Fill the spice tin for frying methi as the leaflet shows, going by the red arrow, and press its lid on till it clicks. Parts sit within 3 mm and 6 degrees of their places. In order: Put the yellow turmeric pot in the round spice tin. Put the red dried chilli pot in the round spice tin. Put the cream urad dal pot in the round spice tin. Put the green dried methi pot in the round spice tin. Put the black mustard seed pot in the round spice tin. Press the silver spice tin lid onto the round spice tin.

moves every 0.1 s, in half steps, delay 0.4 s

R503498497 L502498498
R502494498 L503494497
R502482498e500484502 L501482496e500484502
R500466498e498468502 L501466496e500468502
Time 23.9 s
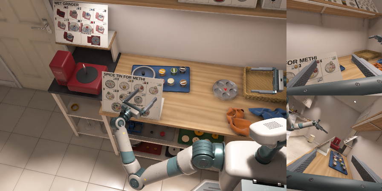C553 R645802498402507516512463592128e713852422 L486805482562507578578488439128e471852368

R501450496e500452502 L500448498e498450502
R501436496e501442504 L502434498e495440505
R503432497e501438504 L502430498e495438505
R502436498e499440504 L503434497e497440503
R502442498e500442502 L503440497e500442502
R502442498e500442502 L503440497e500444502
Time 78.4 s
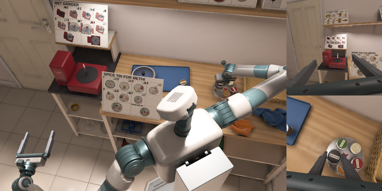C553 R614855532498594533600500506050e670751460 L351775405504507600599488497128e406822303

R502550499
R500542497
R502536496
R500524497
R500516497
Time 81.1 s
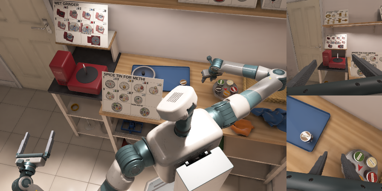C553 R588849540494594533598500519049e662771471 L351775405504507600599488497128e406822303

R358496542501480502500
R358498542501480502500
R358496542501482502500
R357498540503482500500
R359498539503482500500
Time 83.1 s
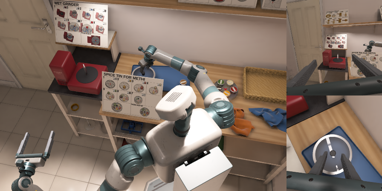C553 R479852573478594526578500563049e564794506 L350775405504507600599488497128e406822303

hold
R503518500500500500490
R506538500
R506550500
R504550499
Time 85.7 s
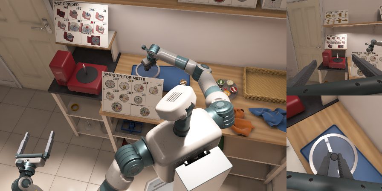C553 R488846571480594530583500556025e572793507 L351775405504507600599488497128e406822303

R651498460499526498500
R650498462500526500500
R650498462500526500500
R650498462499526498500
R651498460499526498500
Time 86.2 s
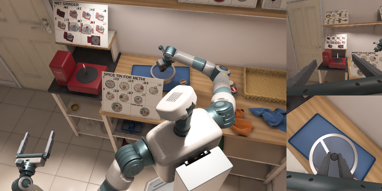C553 R514843564485593532591500543025e599795504 L351775405504507600599488497128e406822303

R650500459499526498500
R649498460500526500500
R649498460500526500500
R649496460500526500500
R649498460497526500500
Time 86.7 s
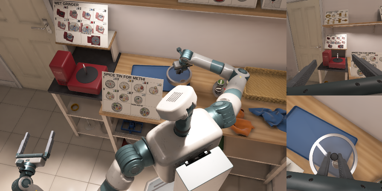C553 R546843556492593535597500524025e625793495 L351775405504507600599488497128e406822303

R647496462499526498500
R647496462499524498500
R646496460500524500500
R647496459500524500500
R647496459500526500500
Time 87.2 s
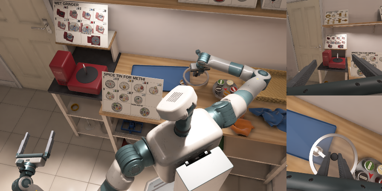C553 R576844549498594535600500506025e648783482 L351775405504507600599488497128e406822303

R646500460499526498500
R643506460499526498500
R628516465500522500500
R603526471500518500500
R569526479500512500500
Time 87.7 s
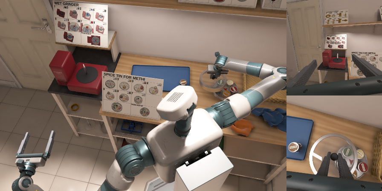C553 R605844541504594535599500489025e666762467 L351775405504507600599488497128e406822303

R538518488
hold
hold
hold
hold
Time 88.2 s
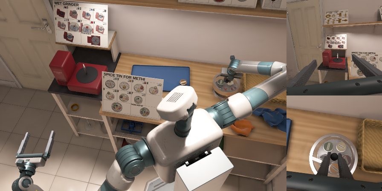C553 R627848535508594534597501476025e671744458 L351775405504507600599488497128e406822303

R500516497
R502534499
R500544497
R502542499
R500534497
R500530497
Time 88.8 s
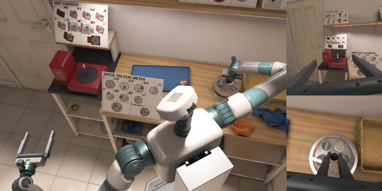C553 R628849535509594534597500475025e671744457 L351775405504507600599488497128e406822303

R500528497
R502530499
R500530497
R502534496
R502536496
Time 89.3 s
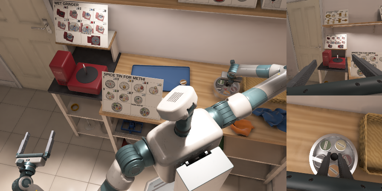C553 R628858535508594534597500475025e671749459 L351775405504507600599488497128e406822303

R502532496
R502518496
R502502496
R502488496
R502478496
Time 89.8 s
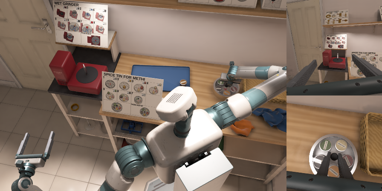C553 R628860535509593536597500475025e670751460 L350775404504507600599488497128e406822303

R502476496
hold
hold
hold
R499490498502500499500
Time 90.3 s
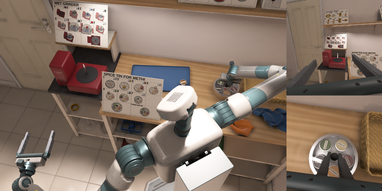C553 R628860535508594534597500475025e670751460 L351775405504507600599488497128e406822303

hold
hold
hold
R500496497
R500502497
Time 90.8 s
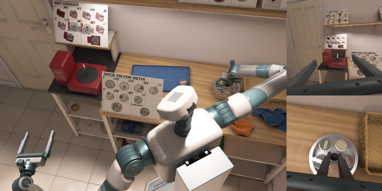C553 R628858535509594534597500475025e671749460 L351775405504507600599488497128e406822303

R500506497
R499504496
R499500496
R499498496500500500520
hold
R499496496
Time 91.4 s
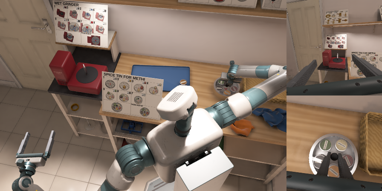C553 R628860535509594534597500475025e670750460 L351775405504507600599489497128e406822303

hold
R499496498
R500474497
R502448493
R507418478503504500500
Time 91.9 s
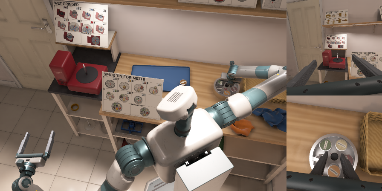C553 R628860535509594534597500475045e670750460 L351775405504507600599488497128e406822303

R511398458504508499500e511414461
R516398430504512499500e514396443
R522410406504514499535
R526428390503514497500
R528442383502514499500
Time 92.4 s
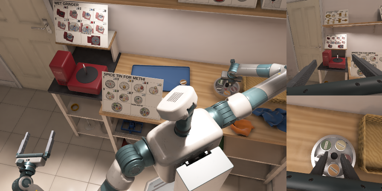C553 R628854534509594534597500475045e671746458 L351775405504507600599488497128e406822303

R525456395502512499500
R520468413
R512482444500506500500
R508490469
hold
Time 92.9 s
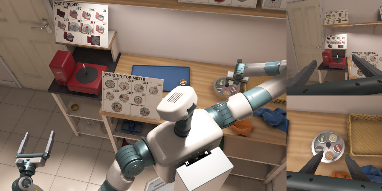C553 R632836517514592536594499466080e673724446 L351775405504507600599488497128e406822303

hold
hold
hold
hold
hold
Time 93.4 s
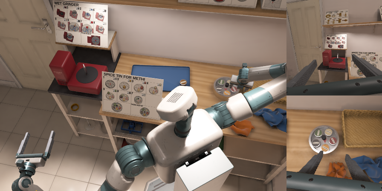C553 R635832506515592536593500462080e673716438 L351775405504507600599488497128e406822303

hold
hold
hold
hold
hold
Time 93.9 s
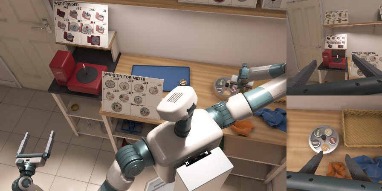C553 R635832506515592536593499462080e673716438 L351775405504507600599488497128e406822303

hold
hold
hold
hold
hold
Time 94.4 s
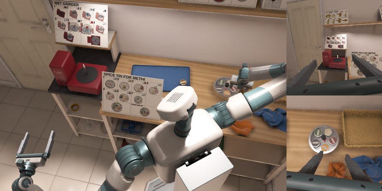C553 R635832506515592536593499462080e673716438 L351775405504507600599488497128e406822303

done
